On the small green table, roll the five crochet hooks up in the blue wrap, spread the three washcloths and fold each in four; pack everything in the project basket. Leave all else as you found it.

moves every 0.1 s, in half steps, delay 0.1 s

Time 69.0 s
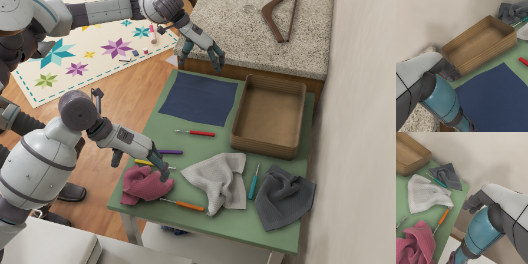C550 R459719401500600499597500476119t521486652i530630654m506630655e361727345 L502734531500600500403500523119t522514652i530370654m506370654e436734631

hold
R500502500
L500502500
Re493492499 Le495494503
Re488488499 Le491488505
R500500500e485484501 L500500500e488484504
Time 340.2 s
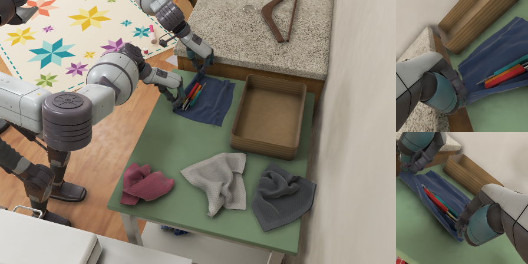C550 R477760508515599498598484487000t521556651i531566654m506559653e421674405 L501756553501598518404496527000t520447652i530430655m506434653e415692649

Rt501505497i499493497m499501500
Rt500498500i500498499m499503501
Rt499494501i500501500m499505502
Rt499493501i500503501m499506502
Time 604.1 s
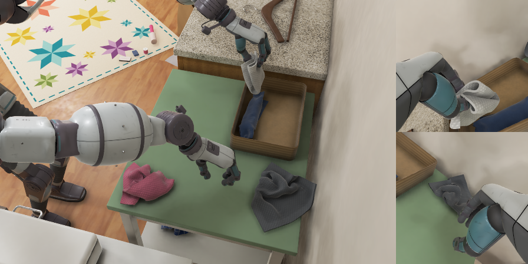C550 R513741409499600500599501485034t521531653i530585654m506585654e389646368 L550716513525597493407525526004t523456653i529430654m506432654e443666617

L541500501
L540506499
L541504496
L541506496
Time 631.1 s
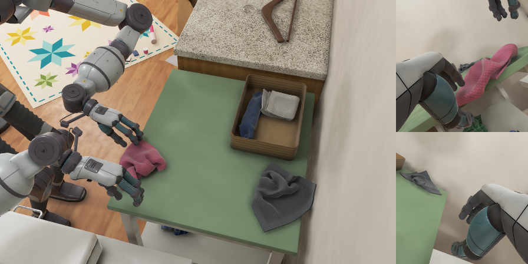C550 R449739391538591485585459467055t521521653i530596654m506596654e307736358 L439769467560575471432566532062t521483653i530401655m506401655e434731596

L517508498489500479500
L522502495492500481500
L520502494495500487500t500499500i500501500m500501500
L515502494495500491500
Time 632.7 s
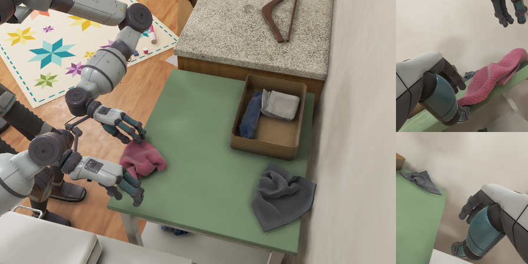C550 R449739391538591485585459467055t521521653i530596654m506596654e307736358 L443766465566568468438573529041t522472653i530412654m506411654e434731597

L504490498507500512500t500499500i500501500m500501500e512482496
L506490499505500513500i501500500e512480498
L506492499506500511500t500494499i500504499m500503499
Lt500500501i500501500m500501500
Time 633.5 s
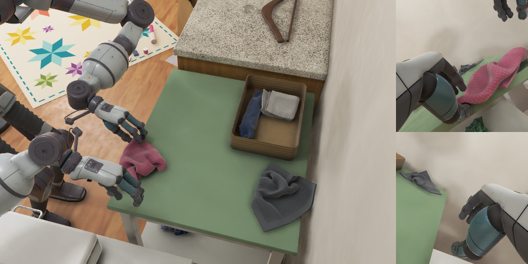C550 R449739391538591485585459467055t521521653i530596654m506596654e307736358 L444764465557578473430563533028t522465652i530417654m506415654e436727596

L498498501507500512500t499502501i500498501m500499501
L496496502510498519500t500493499i500504500m500501500
L493496504510498524500t500498500i500502500m500503500e511482494
L490498503511500526500t500496500i500505500m500505500e512478496
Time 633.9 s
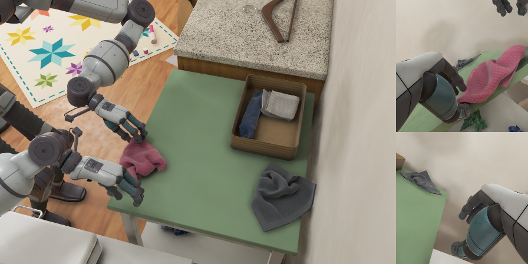C550 R449739391538591485585459467055t521521653i530596654m506596654e307736358 L443764466549584477424554536028t522464653i530417654m506415654e437726596

L492500502510500524500i500504500m500505500e512480496
L496502502510500519500t500496500i500505500m500505500e509486495
L498502501508500516500t500500499i500501500m500501500
L500502500507500512500t500494499i500504499m500502499
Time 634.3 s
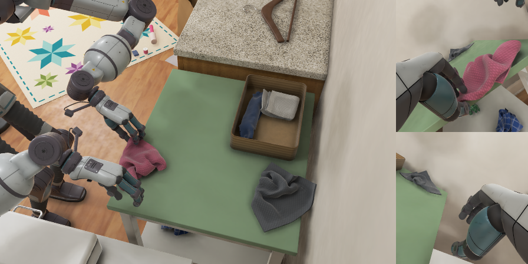C550 R449739391538591485585459467055t521521653i530596654m506596654e307736358 L441765467535592484416539539019t522462653i530422655m506421655e439722595

L502502499t500501500i500501500m500501500
L504500498t500498501i500504500m500505500
L504500498t500498501
L504500498i500505500m500505500
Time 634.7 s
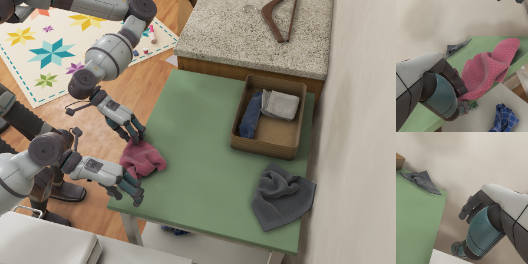C550 R449739391538591485585459467055t521521653i530596654m506596654e307736358 L441765466531594486415534540015t522460653i530425654m506424654e440721595

Lt500495500m500504500
Lt500493498i500504499m500502499
Lt501485495i500509497m500505498
Lt502480493i499513495m500507497
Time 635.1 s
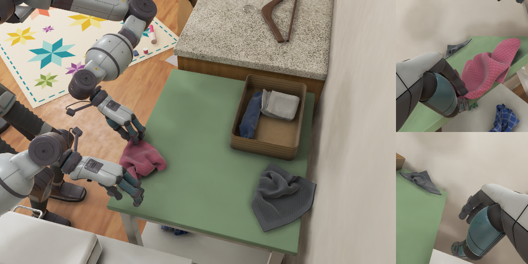C550 R449739391538591485585459467055t521521653i530596654m506596654e307736358 L442765466531594486415534540004t522454652i530430654m506429654e440721594

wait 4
Lt502483494
hold
Li500513496
hold
Lm500505498
Lt502482494i500513495
hold
Lt502481493
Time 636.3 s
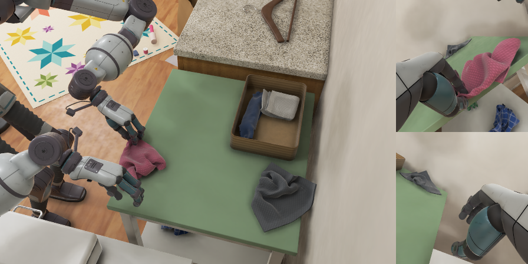C550 R449739391538591485585459467055t521521653i530596654m506596654e307736358 L442765466531594486415534540000t522452652i530430654m506432653e440721594

Li499514494m501505498
hold
Li499514495
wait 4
R500502504502500499500
R501504511508500498500
R503506519513498500500e501498497
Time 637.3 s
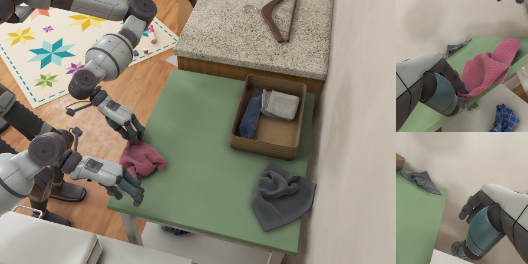C550 R449739391538591486585459467055t521521653i530596654m506596654e307736358 L442765466531594486415534540000t522452652i529430655m506433653e440721594

R505508527518496500500e501494493
R505508536523496497500e500494496
R505510543529496496500e497498499
R504508550537496496500e497496499 L500498500
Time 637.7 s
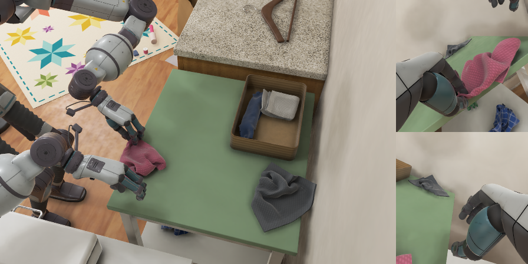C550 R450741399540592501585463463055t521521653i530596654m506596654e307736357 L442765466531594486415534540000t522452652i529430655m506433653e440721594

R504510559543496500500e496498497
R503506564549496499500e496494497
R501504570555498500500e495494496
R497500572560500502500e495494496
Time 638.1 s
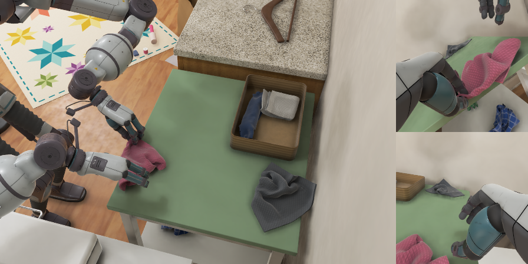C550 R451742411540588526586474456055t521521653i530596654m506596654e307735357 L442765466531594486415534540000t522452652i529430655m506433653e440721594

R497494574566500505500e495494496
R495488575572500507500e495492496
R493480572578504511500e494492497
R491474568583506515500e494494497
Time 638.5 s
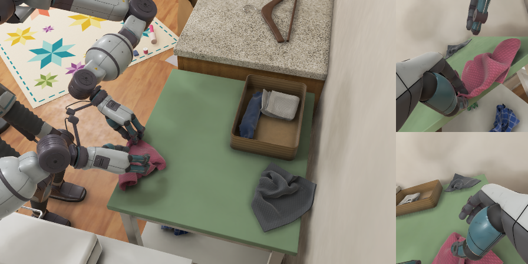C550 R450740431538563568586504449055t521521653i530596654m506596654e307734357 L442765466531594486415534540000t522452652i529430655m506433653e440721594

R490468562586506517500e495492496
R491464552589508523500e494492494
R497458540594512527500e495492496
R500456530597512532500e495490496
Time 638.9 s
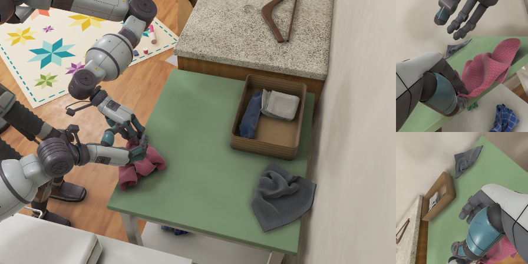C550 R448731444537516591579547460055t521521653i530596654m506596654e306733356 L442765466531594486415534540000t522452652i529430655m506433653e440721594

R503458514598514536500e495490496
R507462501600516540500e494490494
R512466489602516543500e495492496
R517466477602516543500e499490494
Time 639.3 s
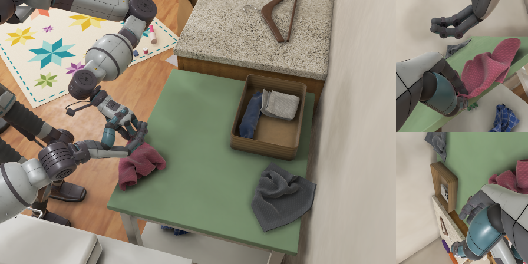C550 R450719446551463578558582501055t521521653i530596654m506596654e305731355 L442765466531594486415534540000t522452652i529430655m506433653e440721594

R520466469602516543500e501486493
R521464464602514543500e504484491
R521460459603514540500e508482489
R520466457603512540500e510482488
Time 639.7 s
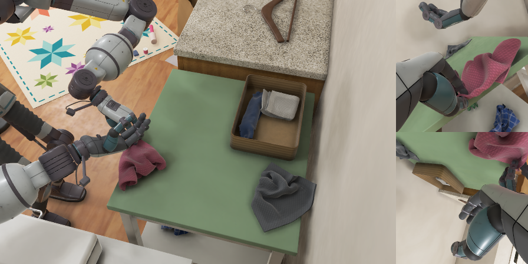C550 R455711437574440531535573558055t521521653i530596654m506596654e305728353 L442765466531594486415534540000t522452652i529430655m506433653e440721594

R519474456602512539500e510480488
R520486453600514540500
R516498453598514539500e509482491
R512510455595514538500e506482490
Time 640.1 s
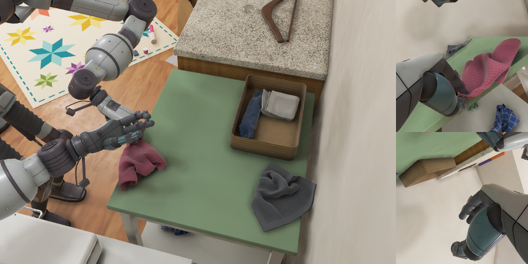C550 R460707425590460482528522593055t521521653i530596654m506596654e307723351 L442765466531594486415534540000t522452652i529430655m506433653e440721594

R508522460592516537500e506482490
R504530461589518534500e508480489
R499538464586520534500e506478490
R495542469582520531500e506476490
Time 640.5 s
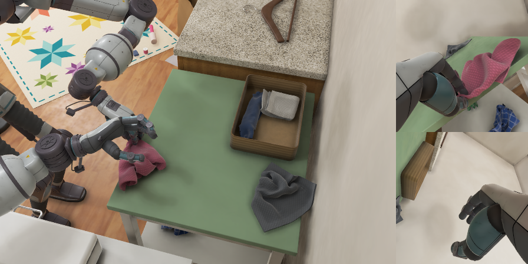C550 R462713416592501460539474588055t521521653i530596654m506596654e309719348 L442765466531594486415534540000t522452652i529430655m506433653e440721594

R489544474577522529500e504480491
R486546478571524530500e505482493
R482546480565526529500e505482493
R480544484561526524500e505482493
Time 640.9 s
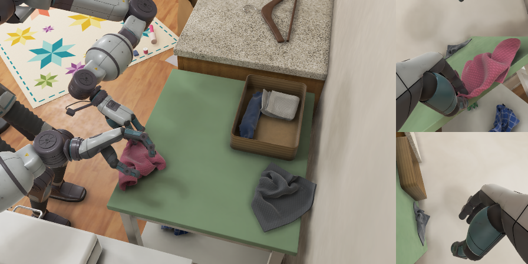C550 R459725409577550460564441550055t521521653i530596654m506596654e310715346 L442765466531594486415534540000t521452652i529430655m506433653e440721594

R477544487555526523500e503486494 L500502500
R475538491548526522500e503486494
R475536491543524520500e504486495
R476534493539524518500e502488495
